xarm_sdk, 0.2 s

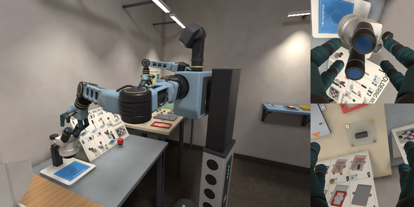R 563 -159 377, 0 0 -100, 0 100 0, 112, tips 19 -66 131, 19 66 131, -19 66 131, -19 -66 131. L 433 513 282, 55 13 -83, 71 44 54, 57, tips 19 37 131, 19 -36 131, -19 -36 131, -19 37 131. Base. Camera -309 814 559, 61 -76 -22, -78 -62 1
right.set_servo_cartesian([563.2, -158.7, 377.3, -179.8, -0.1, -180.0])
right.set_gripper_position(850)
right.move_thumb(18.6, -65.8, 131.2)
right.move_index(18.6, 65.7, 131.2)
right.move_middle(-18.6, 65.7, 131.2)
right.move_ring(-18.6, -65.7, 131.2)
left.set_servo_cartesian([432.5, 513.2, 282.4, 146.7, 8.7, 116.1])
left.set_gripper_position(433)
left.move_thumb(18.8, 36.6, 131.2)
left.move_index(18.6, -36.5, 131.4)
left.move_middle(-18.6, -36.4, 131.2)
left.move_ring(-18.6, 36.6, 131.5)
base.move(0.0, 0.0, 0.0)

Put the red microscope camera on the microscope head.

right.set_servo_cartesian([563.6, -159.0, 376.8, -179.9, -0.1, -180.0])
left.set_servo_cartesian([442.2, 457.7, 297.6, 151.1, 7.2, 116.0])
left.set_gripper_position(442)
left.move_thumb(18.8, 37.1, 131.2)
left.move_index(18.6, -37.3, 131.8)
left.move_middle(-18.6, -37.3, 131.2)
left.move_ring(-18.6, 37.5, 131.5)
base.move(0.0, 0.1, 0.0)
